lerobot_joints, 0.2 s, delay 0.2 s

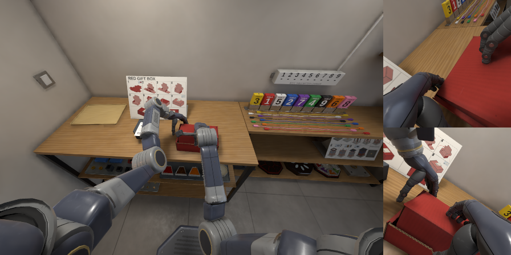R joints -60 34 44 91 -28 -66 12, 562 12 936, 20 12 -97, 98 0 20, 78, tips 15 3 124, 21 94 125, 4 97 125, -12 93 121, -27 89 109. L joints -7 59 31 37 9 -80 -47, 659 113 888, -20 -17 -96, -78 63 5, 96, tips 15 13 123, 21 -105 124, 4 -106 125, -12 -106 121, -28 -105 102. Torso joints 611. Base. Head 4 46. Camera 115 6 1473, 69 5 -72, 7 -100 0
{"right_j1.pos": -60.3, "right_j2.pos": 33.7, "right_j3.pos": 43.9, "right_j4.pos": 91.0, "right_j5.pos": -27.9, "right_j6.pos": -65.6, "right_j7.pos": 12.3, "right_grip.pos": 81, "right_thumb_x.pos": 15.3, "right_thumb_y.pos": 2.8, "right_thumb_z.pos": 124.3, "right_index_x.pos": 21.1, "right_index_y.pos": 94.2, "right_index_z.pos": 124.7, "right_middle_x.pos": 3.7, "right_middle_y.pos": 96.6, "right_middle_z.pos": 124.9, "right_ring_x.pos": -12.4, "right_ring_y.pos": 93.2, "right_ring_z.pos": 121.4, "right_little_x.pos": -26.9, "right_little_y.pos": 89.2, "right_little_z.pos": 109.2, "left_j1.pos": -7.4, "left_j2.pos": 59.3, "left_j3.pos": 31.0, "left_j4.pos": 36.9, "left_j5.pos": 8.6, "left_j6.pos": -79.5, "left_j7.pos": -46.9, "left_grip.pos": 100, "left_thumb_x.pos": 15.1, "left_thumb_y.pos": 12.5, "left_thumb_z.pos": 122.7, "left_index_x.pos": 21.1, "left_index_y.pos": -104.7, "left_index_z.pos": 124.2, "left_middle_x.pos": 3.7, "left_middle_y.pos": -106.2, "left_middle_z.pos": 125.0, "left_ring_x.pos": -12.4, "left_ring_y.pos": -106.4, "left_ring_z.pos": 121.2, "left_little_x.pos": -27.9, "left_little_y.pos": -104.7, "left_little_z.pos": 102.0, "t1.pos": 611.1, "forward.pos": 0.0, "left.pos": 0.0, "turn_left.pos": 0.0, "pan.pos": 3.9, "tilt.pos": 46.0}

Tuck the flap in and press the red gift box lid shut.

{"right_j1.pos": -54.9, "right_j2.pos": 41.1, "right_j3.pos": 43.9, "right_j4.pos": 84.3, "right_j5.pos": -26.1, "right_j6.pos": -77.6, "right_j7.pos": 6.1, "right_grip.pos": 79, "right_thumb_x.pos": 15.3, "right_thumb_y.pos": 1.7, "right_thumb_z.pos": 124.2, "right_index_x.pos": 21.1, "right_index_y.pos": 91.4, "right_index_z.pos": 125.7, "right_middle_x.pos": 4.1, "right_middle_y.pos": 92.5, "right_middle_z.pos": 125.3, "right_ring_x.pos": -12.4, "right_ring_y.pos": 92.7, "right_ring_z.pos": 121.4, "right_little_x.pos": -27.5, "right_little_y.pos": 93.4, "right_little_z.pos": 107.2, "left_j1.pos": -7.5, "left_j2.pos": 59.3, "left_j3.pos": 30.9, "left_j4.pos": 36.9, "left_j5.pos": 8.6, "left_j6.pos": -79.6, "left_j7.pos": -47.0, "left_grip.pos": 100, "left_thumb_x.pos": 15.1, "left_thumb_y.pos": 12.0, "left_thumb_z.pos": 123.3, "left_index_x.pos": 21.2, "left_index_y.pos": -96.3, "left_index_z.pos": 126.5, "left_middle_x.pos": 3.7, "left_middle_y.pos": -106.3, "left_middle_z.pos": 125.0, "left_ring_x.pos": -12.4, "left_ring_y.pos": -106.0, "left_ring_z.pos": 121.2, "left_little_x.pos": -28.0, "left_little_y.pos": -104.1, "left_little_z.pos": 102.3, "t1.pos": 611.1, "forward.pos": 0.0, "left.pos": 0.0, "turn_left.pos": 0.0, "pan.pos": 3.9, "tilt.pos": 46.0}
